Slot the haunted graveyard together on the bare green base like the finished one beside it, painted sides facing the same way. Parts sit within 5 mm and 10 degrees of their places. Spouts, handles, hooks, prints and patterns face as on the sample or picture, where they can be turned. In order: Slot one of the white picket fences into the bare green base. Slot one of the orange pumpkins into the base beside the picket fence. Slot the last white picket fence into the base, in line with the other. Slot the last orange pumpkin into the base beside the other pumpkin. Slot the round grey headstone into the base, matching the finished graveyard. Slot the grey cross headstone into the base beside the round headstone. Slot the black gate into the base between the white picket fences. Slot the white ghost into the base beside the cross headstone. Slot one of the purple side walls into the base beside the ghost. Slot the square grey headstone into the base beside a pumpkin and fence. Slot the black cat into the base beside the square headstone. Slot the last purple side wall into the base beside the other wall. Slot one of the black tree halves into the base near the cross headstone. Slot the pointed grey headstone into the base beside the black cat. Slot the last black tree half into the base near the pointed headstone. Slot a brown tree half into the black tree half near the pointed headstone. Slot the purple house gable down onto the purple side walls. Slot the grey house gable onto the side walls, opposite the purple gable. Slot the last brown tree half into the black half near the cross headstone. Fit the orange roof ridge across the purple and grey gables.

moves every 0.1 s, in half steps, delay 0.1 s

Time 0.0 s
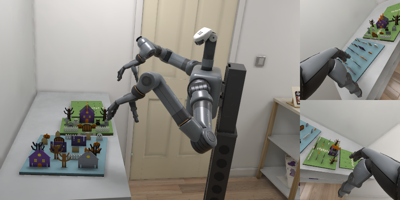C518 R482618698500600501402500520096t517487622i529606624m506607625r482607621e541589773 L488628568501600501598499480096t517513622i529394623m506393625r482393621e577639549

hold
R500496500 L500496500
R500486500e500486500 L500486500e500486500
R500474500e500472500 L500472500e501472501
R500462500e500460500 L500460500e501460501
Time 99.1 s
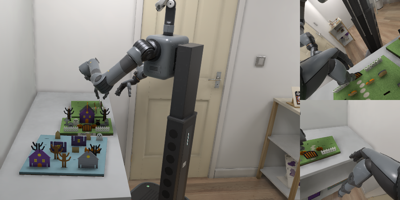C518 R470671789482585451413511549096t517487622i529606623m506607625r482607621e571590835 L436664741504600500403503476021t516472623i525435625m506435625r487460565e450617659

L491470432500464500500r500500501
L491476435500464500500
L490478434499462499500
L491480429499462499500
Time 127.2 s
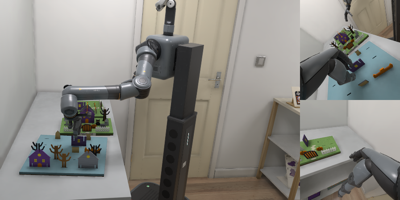C518 R470671789482585451413510549096t517487622i529606623m506607625r482607621e571590835 L430666590500600504510504401021t517472623i525435624m506435624r487460566e504601605

L504544473
L501530490
L499514499
hold
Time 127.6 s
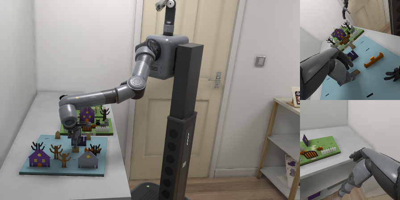C518 R470671789482585451413510549096t517487622i529606623m506607625r482607621e571590835 L431675585501600503510503401021t517472623i525435624m506435624r487460566e498603607

L501500501
hold
L500502500t500498500i500502500m500502500
L500508500500502500500t500496500i500504500m500504500
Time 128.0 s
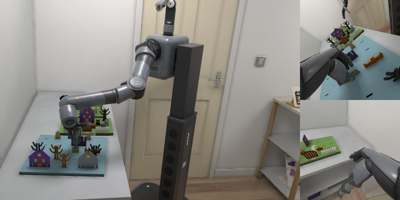C518 R470671789482585451413510549096t517487622i529606623m506607625r482607621e571590835 L431675585501600503510503400021t517472623i525435624m506435624r487460566e498603607

L500516500t500496500i500504500m500504500
L499520501t500496500i500505500m500504500
L500520503500500503500t500496500i500505500m500504500
L501516501t500496500i500505500m500504500
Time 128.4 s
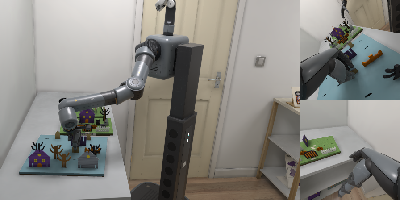C518 R470671789482585451413510549096t517487622i529606623m506607625r482607621e571590835 L431678585501600503509503400012t517468623i525439625m506439624r487460566e496604607

L500510500t500496500i500505500m500504500
L500504500t500496500i500505500m500504500
Lt500496500i500505500m500505500
Lt500496500i500503500m500505500
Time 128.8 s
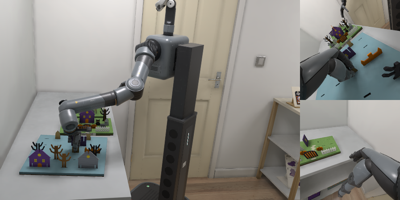C518 R470671789482585451413510549096t517487622i529606623m506607625r482607621e571590835 L431680585499600503509503400001t517463624i524445625m506444624r487460566e496605608

Lt501495498i500503498m500502499
Lt502484493i499508496m500505496r500500498
Lt504474488i499513494m500510494r500500497
Lt504473487i499515493m500512493
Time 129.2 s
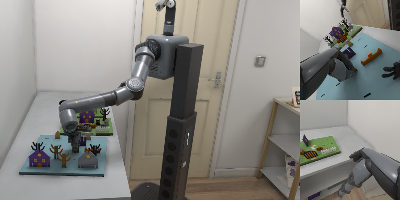C518 R470671789482585451413510549096t517487622i529606623m506607625r482607621e571590835 L431680585499600503509503400000t517461623i524446624m506446624r487460565e496605608

Lr500500497
L500498500r500500497
L500488500
L500472500r500500497
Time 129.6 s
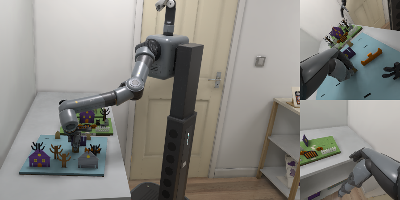C518 R470671789482585451413510549096t517487622i529606623m506607625r482607621e571590835 L431680585499600503509503400000t517460622i524446624m506446624r487460562e496605608

L499450507
L497430520500502500500
L493420544500506500500r500499498e535478484
L487422566500510500500e531478486
